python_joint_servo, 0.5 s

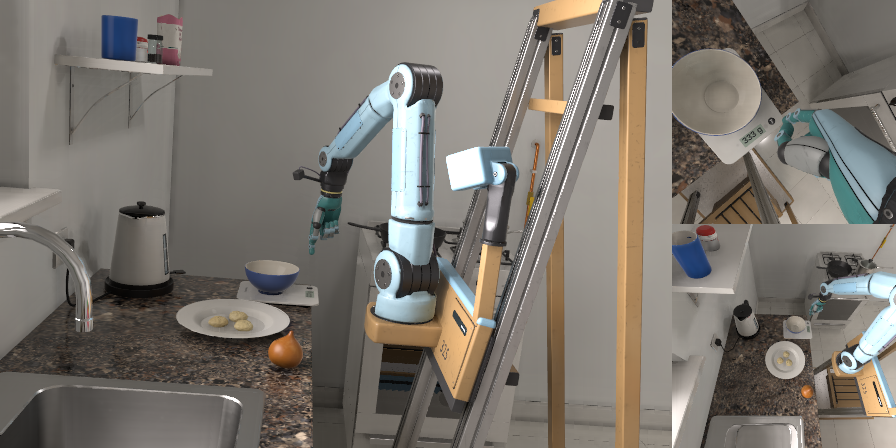R joints 64 1 2 129 -1 46 10, 406 -362 158, -17 50 -85, 27 -80 -53, 0, tips 33 79 95, 29 111 121, 5 40 64, -9 37 62, -22 37 56. Torso joints 630. Camera 487 1487 600, -6 -98 -20, -99 4 9
arm.servo_j([1.114, 0.018, 0.041, 2.244, -0.015, 0.795, 0.181])
arm.gripper.move(0.000)
arm.move_thumb(0.033, 0.079, 0.095)
arm.move_index(0.029, 0.111, 0.121)
arm.move_middle(0.005, 0.040, 0.064)
arm.move_ring(-0.009, 0.037, 0.062)
arm.move_little(-0.022, 0.037, 0.056)
torso.move(0.630)

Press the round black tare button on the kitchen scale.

arm.servo_j([1.106, 0.107, 0.034, 2.317, -0.022, 0.633, 0.190])
arm.move_thumb(0.033, 0.078, 0.094)
arm.move_index(0.028, 0.110, 0.121)
arm.move_ring(-0.010, 0.037, 0.058)
arm.move_little(-0.021, 0.038, 0.055)
